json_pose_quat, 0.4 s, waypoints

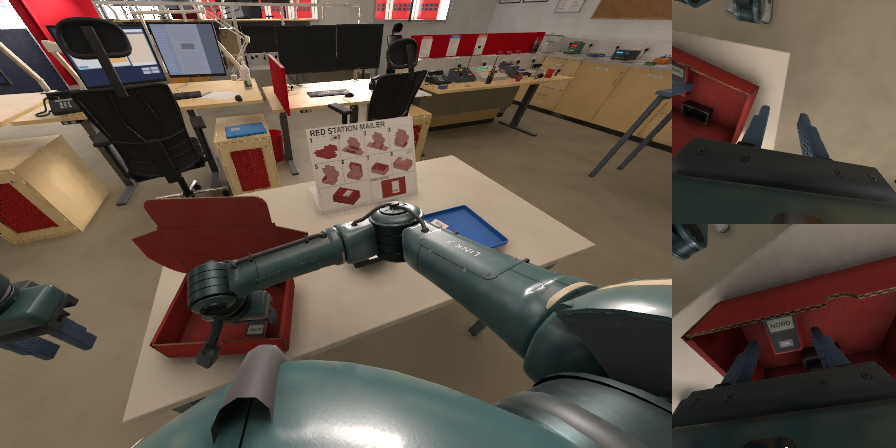R 375 93 49, 21 -6 -98, 23 97 -1, 72. L 345 346 171, 0 -1 -100, 0 100 -1, 40. Base. Head -16 43. Camera 109 -23 548, 70 -20 -68, -27 -96 0
{"right": {"position": [0.375, 0.093, 0.049], "rotation": [0.107, 0.115, 0.987, -0.016], "gripper": 0.072}, "left": {"position": [0.345, 0.346, 0.171], "rotation": [0.000, 0.001, 1.000, -0.003], "gripper": 0.040}, "base": [0.000, 0.000, 0.000], "head": [-0.278, 0.750]}

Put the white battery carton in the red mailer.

{"right": {"position": [0.373, 0.069, 0.126], "rotation": [0.107, 0.132, 0.985, -0.018]}, "head": [-0.276, 0.750]}
